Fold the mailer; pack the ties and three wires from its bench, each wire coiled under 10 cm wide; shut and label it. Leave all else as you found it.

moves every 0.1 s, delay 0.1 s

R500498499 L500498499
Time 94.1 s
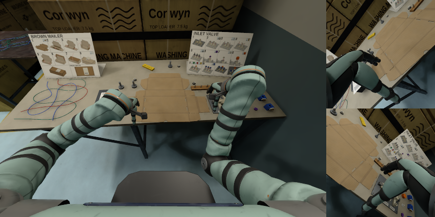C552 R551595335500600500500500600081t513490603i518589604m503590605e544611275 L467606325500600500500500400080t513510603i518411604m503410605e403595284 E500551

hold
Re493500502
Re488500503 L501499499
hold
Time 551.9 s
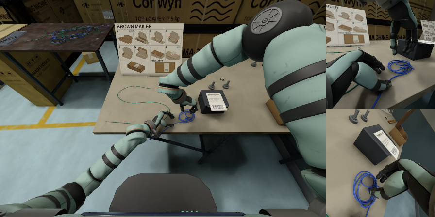C553 R527616335500600500600500498026t513520605i517558606m503558605e546520308 L509627326580560510495523403028t512481605i517441605m503440605e421620248 E500549

R498495501500519500500 Lt495503500
R497492503500528500500
R496489504500541500500
R495489504500547500500 Lt495504500
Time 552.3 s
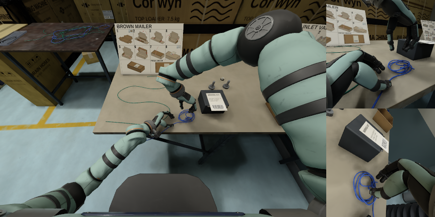C553 R525613337500600500592500460026t513520605i517558606m503558605e546523308 L509627326580560510495523403027t512481605i517441605m503440605e421620248 E500549

R494489504500548500500
R495490503500549500500
R497492502501549500500
R499495501501548501500 Lt495503500
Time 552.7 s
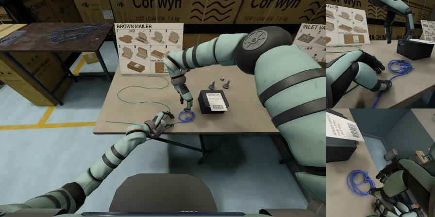C553 R523609338500600500540500408026t513520605i517558606m503558605e549529310 L509627326580560510495523403028t512481605i517441605m503440605e421620248 E500549

R500497500500548501500
R501499499500548501500
R501500498501547501500 Lt496504500
R501499498500532501500
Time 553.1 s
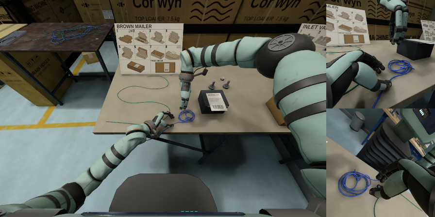C553 R523609339500600500469500405026t513520605i517558606m503558605e563533310 L509627326580560510495523403028t512481605i517441605m503440605e421620248 E500549

R500498499500513501500
hold
hold
hold
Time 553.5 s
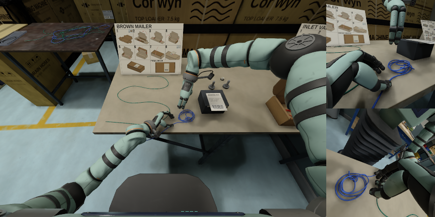C553 R522609339500600500450500413026t513520605i517558606m503558605e571533309 L509627326580560510495523403028t512481605i517441605m503440605e421620248 E500549

R501499498500500500500 Le489494512
Lt496503500e476486525
Le472481532
Lt497504500e474478534
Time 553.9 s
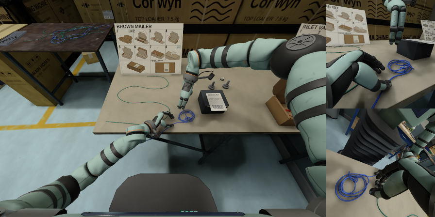C553 R523609339500600500450500413026t513520605i517558606m503558605e571533310 L509627326579560510495523403028t512481604i517441605m503440605e416617253 E500549

Le478476534
R500498499 Le482473534
R500499499500501500500 L501499499t497506500i500497500m500498500e485472534
R504505496500513500500e511499497 L500496499499497500500e493483522
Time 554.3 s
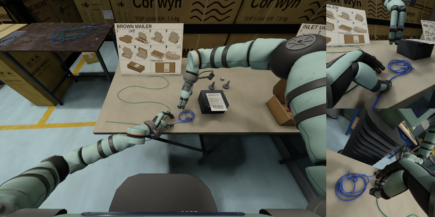C553 R523609339500600500450500413026t513520605i517558606m503558605e571533309 L509627326579560510495523403028t512481604i517441605m503440605e407608267 E500549

R508513493501529500500 L500492498498493500500e502499505
R510515491501538500500 L504490496498485500500t498504500e516517487
R511515491500540501500 L506492496499477500500t501499500e532531473
R509514492500540501500 L506495496500473500500t503497500e545535464
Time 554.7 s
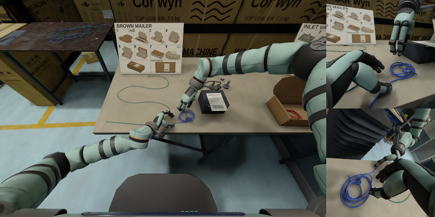C553 R526614336501600500418501443026t513520605i517558606m503558605e581532306 L510624326577560522512520403036t510487604i517438605m503438605e408607269 E500549

R506511494500539501500 L507497496501471500500e555532462
R503512496500527501500 L507500498501471500500e559524465
R501517498 L507504499500473500500e557516470
R500519500 L505506500500480500500t500499500e541508481
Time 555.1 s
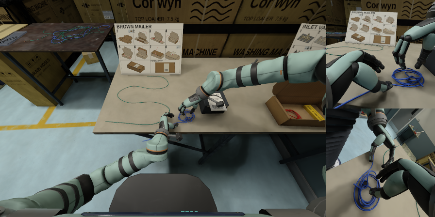C553 R528621335500600500401500485026t513520605i517558606m503558605e592532302 L512624327562560551550520416033t513484604i517438605m503438605e428620254 E500549

R499519500501499500500 L503507500500489501500
R498512499501481500500t500494500i500506500m500506500 L501504499
R498503498500458499500t500492500i500509500m500508500 L499501498500498500500
R498501499500447499500t499491499i500510499 L498499501
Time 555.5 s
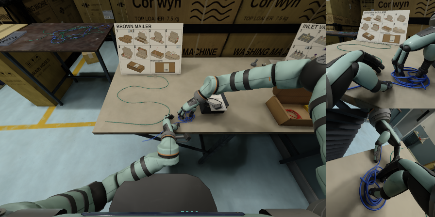C553 R528627335500600500406500466029t514519605i517560606m503561605e590538304 L513627327553560559561520424032t513483604i517438605m503438605e439622249 E500549

R499501499500445500500t499494499i501508499 L499499505
R499501499500444499500t499496499m500502500 L499499506
R499500499500444499500i501504500 L499499505
R499500499500444499500t498497500 L499499505
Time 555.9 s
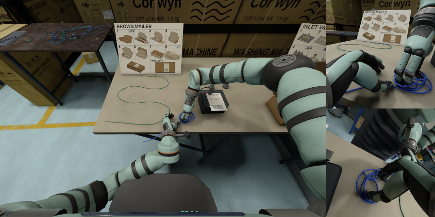C553 R528628335499600500462500408042t514512604i518567605m503565605e573543310 L513627329553560559562520424033t513483604i517438605m503438605e441622249 E500549

R499499499500444498500i500502501m501502501 L499499505
R499499499501443498500m501502501 L500499503
R499499499501443499500m501502501e463486499 L500499501t498498500
R500500500500444499500
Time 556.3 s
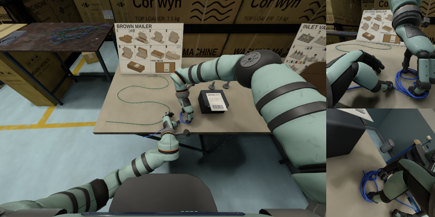C553 R527628335499600500544501410043t513511604i517567605m504566605e555541312 L513627330553560559562520424034t514485605i517438605m503438605e441621251 E500549

R501500500500444499500t499499501 Lt498497500
R502500500501444499500i502502501m500502501
R502499500501443499500t498499501
R502499500501443499500i502502500m499504501 Lt497497499
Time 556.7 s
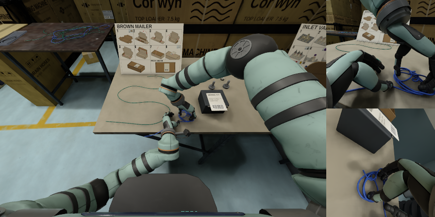C553 R527628335500600500596500473042t513512605i517567606m504565605e545533310 L513627331553560560562520424033t514484605i517438605m503438605e441621251 E500549

R501500500500444500500i502502500
R501500499500444500500m499505501 Lt496496499
R501500498500444499500m499506501e512485498
R501500498500444499500t496499499i502502500
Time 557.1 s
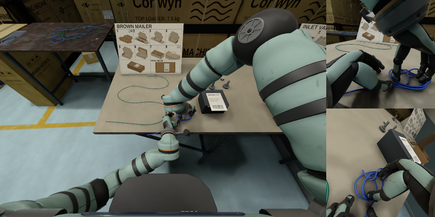C553 R527628335499600500584500554041t514512605i517566606m504564605e544522308 L513627331553560560562520424033t514484605i517438605m503438605e441621251 E500549

R501500498500445500500i502502500m499507500 Lt495497499
R502500497500463500500t494498499m498507500
R502500497500485500500i502502500 Lt495496499
Rt490496500 Lt494496499
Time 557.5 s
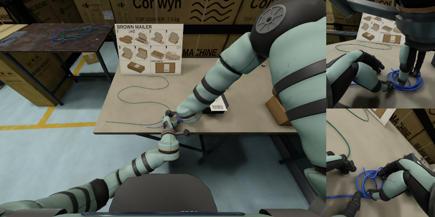C553 R527628335500600500535500594040t518515604i518567605m504567605e549518307 L513627331553560559562520424033t514484604i517438605m503438605e441621251 E500549

Rt489495500
R503500499500501499500t491498500i501499500m499502501 Lt494495499
R503500500500517499500t495501500i500498500m500501500
R503499500501537500500t497513498i499491499m500496499 Lt493495499
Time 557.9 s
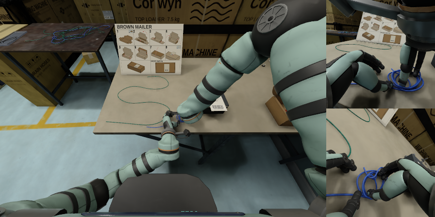C553 R527628335500600499538501592040t516515604i518567605m503567605e550517307 L513627331553560559562520424033t514484604i517438605m503438605e441621251 E500549

R502498500501546500500t500524494i499484497m500492498
R500496499500547500500t502529490i499481495m500489497
R499491499500541500500t502522492i500484496m500489498
R499486499500534499500t498486505i500506503m500501502
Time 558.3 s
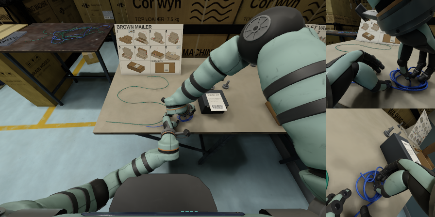C553 R527627335499600500587501549003t515539598i517550602m504558603e546522308 L513627331553560559562520424030t512481604i517438605m503438605e441621251 E500549

R500479499500526499500t498479507m500502503 Lt495499499
R500474499500520500500
R499477501500527500500i500504500 Lt495500500
R498487502500523500500 Lt495501500
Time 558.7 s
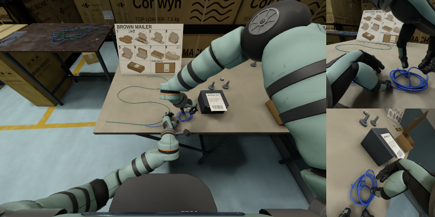C553 R527618335500600500599500512024t513522604i517558606m504559605e546520307 L513627331553560559562520424030t512480604i517438605m503438605e441621251 E500549

R498496501500510500500 Lt496502500
Lt496502500
Lt496502500
R500498499500500500500 L500499499500500500500t496502500
Lt496503500
R500499499 L500499499
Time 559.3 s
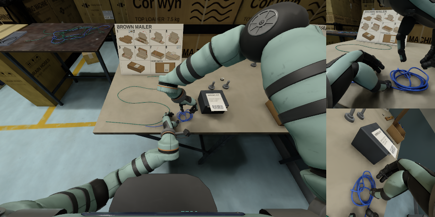C553 R527616336500600500600500495026t513520604i517559605m504559605e546520308 L513627331553560559562520424030t512481604i517438605m503438605e441621251 E500549

hold
Lt497504500
R500498499500501500500 Lt497504501
R499497500500505500500 Lt498504501
R499497500500510500500
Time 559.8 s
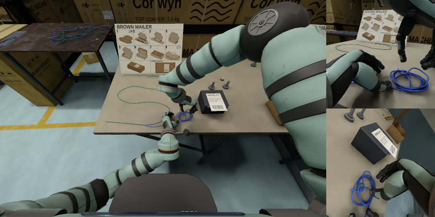C553 R527616335500600500600500495026t513520604i517559605m504559605e546520307 L513627331553560560562520424031t512482604i517438605m503438605e441621251 E500549

R499496500500512500500
R498495501500515500500 Lt498504500
R496492502500529500500
R495490503500542500500 Lt498505500
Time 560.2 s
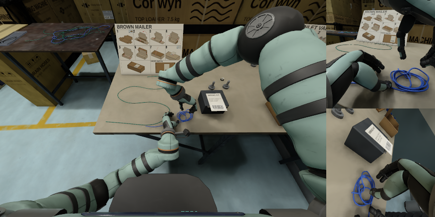C553 R526615336500600500597500476026t513520604i517559605m504559605e546522308 L513627331553560560562520424031t512482605i517438605m503438605e441621251 E500549

R495489504500548500500
R495489504501549500500 Lt499504500
R496490503501548500500 Lt499504500
R497492502500548501500
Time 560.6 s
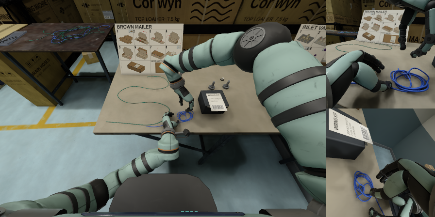C553 R523611338500600500560500420026t513520604i517559605m504559605e548528310 L513627331553560559562520424032t512483605i517438605m503438605e441621251 E500549

R499496500500548501500
R501499499500548500500
R501499499500549501500
R501499498501544501500e538498496
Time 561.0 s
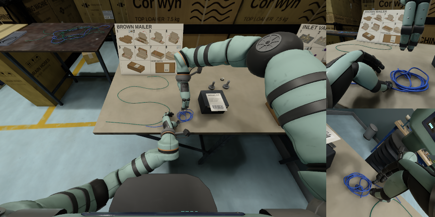C553 R522609339501600500490500400026t513520604i517559605m504559605e559532311 L513627331553560559562520424033t512484604i517438605m503438605e441621251 E500549

R501499498500526501500
R500498498500509501500
Lt499502500
hold
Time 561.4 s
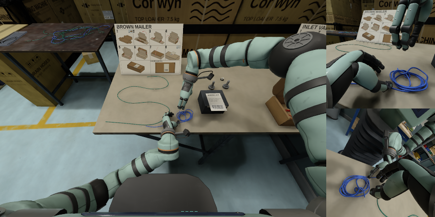C553 R522609339500600500450500413026t513520604i517559605m504559605e569532310 L513627331553560559562520424033t513484604i517438605m503438605e441621251 E500549

hold
R501500499500501500500m500499500 L500498499
R503506496500511500500t500501500 L501494498
R506513493501521500500t501508498i500495499m500497499 L502491496
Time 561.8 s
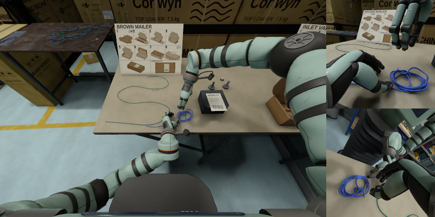C553 R523609339500600500449499414026t513520604i517559605m504559605e570532309 L513627331553560559562520424034t513484604i517438605m503438605e441621251 E500549

R508515491501526500500t500502500i500499500m500498500 L503492494t500499500
R508515491500527500500t500505499i500497499m500498499 L503495492t501498500
R506512492500526500500t501513496i500492498m500495498 L502499493
R504510494500525501500t500499501i500501501m500499500 L500503496
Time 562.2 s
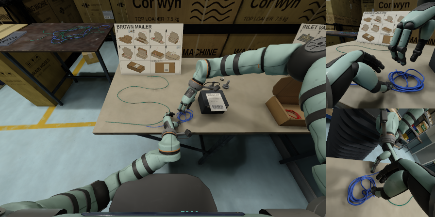C553 R525616336500600500422500437020t513524604i517556605m504556605e581533307 L514624328553560559562520424034t512485604i517438605m503438605e442622249 E500549

R502513497500515501500t500506499i500497500m500497500 L499505498
R500518499500505500500t499492502i500503501m500502501 L499505499
R499520499 L499503500
R499519499501496500500t500492502i500505501m500505501
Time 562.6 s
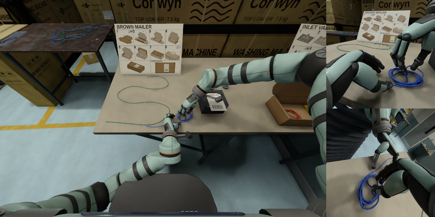C553 R527623335500600500409500458012t513529603i517553605m504553605e586536305 L514626328553560560562520424033t513484604i517438605m503438605e442622249 E500549

R500511498501475500500t500489501i500509501m500509501
R501502496500454500500t500488500i500511500m500511500
R501501496500444499500t499488500i500511500m500511500
R500501497500442499500t500491500i501509500m500508500
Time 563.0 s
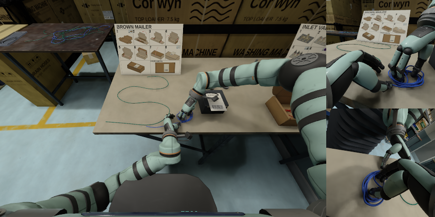C553 R527628334499600500430500429031t513518604i517561605m504561605e579542308 L514627328553560560562520424033t513484604i517438605m503438605e442622249 E500549

R501500497500442499500t499492500i501508500m500506500e450499508
R502500496500442499500t499491500i501508500m500505500
R502500496500442498500 Lt499498500
R501500496501442498500t497490501i501507501m500504501 Lt499498500
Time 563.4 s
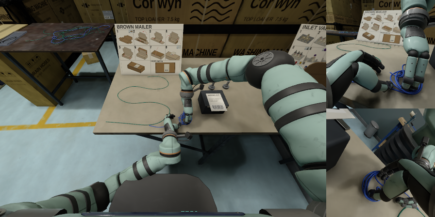C553 R528628333499600500509500400038t515515604i517565605m503567605e560541311 L514627328553560559562520424034t513484605i517438605m503438605e442622248 E500549

R501499497500442499500t497490500
R502499498500441499500t497489500m500503501
R502500499500441499500t497489500
R501500500500442499500i502506500m500502501
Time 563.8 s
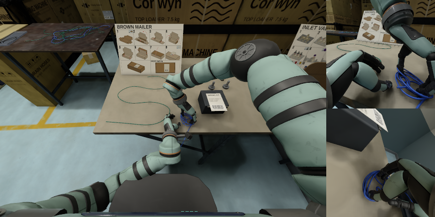C553 R529628332499600500582500443041t513514604i517566605m504568605e548534311 L514627328553560559562520424032t513483605i517438605m503438605e442622249 E500549

R500500500500442499500t498489500
R500500499500442500500m500501501
R500500499500442500500t497489500i501507500e501480495
R501500499500442500500e513486498
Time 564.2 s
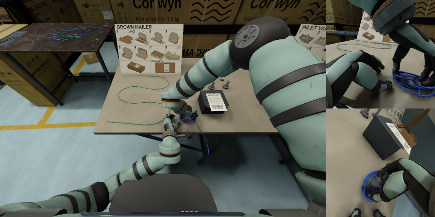C553 R529628333500600500596500527041t513513604i518566605m504567605e543524308 L514627328553560559562520424032t513483605i517438605m503438605e442622249 E500549

R500500499500442500500e522490500
R500500498500450500500t498497500i500501500m500498500
R500499498500488500500t500504500i500498500
R500499499501528501500t501517498i499490499m500494499
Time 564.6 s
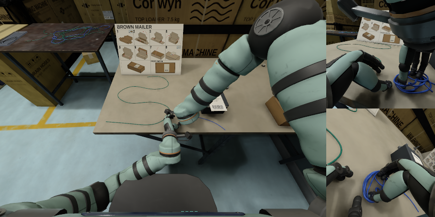C553 R528628333501600500545500589042t513512604i518566605m504566605e550518308 L514627328553560559562520424032t513483605i517438605m503438605e442622249 E500549

R499497500501545501500t503528493i499482496m500491497
R499494499500546500500t503529491i499480495m500489497
R500490498500539500500t502522491i500484495m500489497
R501485498500532500500t498485505i501509503m500501502
